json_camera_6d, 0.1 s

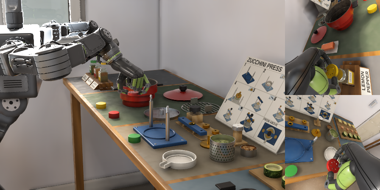R -31 3 1535, 2 96 27, 97 4 -24, 20, tips 16 22 106, 17 71 107, 7 44 64, -10 41 57, -22 41 52. L -208 -164 2433, 2 97 26, -79 -15 60, 21, tips 17 -22 107, 17 -71 107, 6 -44 66, -10 -42 59, -22 -41 53. Base. Camera 611, -1 -96 -27
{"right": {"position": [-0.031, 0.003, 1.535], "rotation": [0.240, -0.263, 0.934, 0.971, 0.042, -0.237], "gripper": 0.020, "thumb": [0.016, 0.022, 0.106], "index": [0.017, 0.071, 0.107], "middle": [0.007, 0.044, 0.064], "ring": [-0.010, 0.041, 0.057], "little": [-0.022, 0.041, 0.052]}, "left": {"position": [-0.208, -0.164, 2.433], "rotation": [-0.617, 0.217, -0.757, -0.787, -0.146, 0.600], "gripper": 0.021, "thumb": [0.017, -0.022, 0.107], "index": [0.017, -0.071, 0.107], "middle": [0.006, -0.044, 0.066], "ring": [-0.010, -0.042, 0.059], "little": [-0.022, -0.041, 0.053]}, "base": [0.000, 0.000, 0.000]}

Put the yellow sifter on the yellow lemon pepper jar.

{"right": {"position": [-0.044, -0.047, 1.518], "rotation": [0.111, -0.266, 0.958, 0.994, 0.017, -0.111], "gripper": 0.005, "thumb": [0.016, 0.025, 0.105], "index": [0.018, 0.067, 0.106], "middle": [0.007, 0.044, 0.065], "ring": [-0.011, 0.042, 0.057], "little": [-0.021, 0.041, 0.052]}, "left": {"position": [-0.208, -0.165, 2.433], "rotation": [-0.614, 0.219, -0.758, -0.789, -0.149, 0.596], "gripper": 0.005, "thumb": [0.017, -0.025, 0.106], "index": [0.018, -0.068, 0.106], "middle": [0.007, -0.044, 0.067], "ring": [-0.010, -0.042, 0.060], "little": [-0.021, -0.040, 0.054]}, "base": [0.000, 0.000, 0.000]}
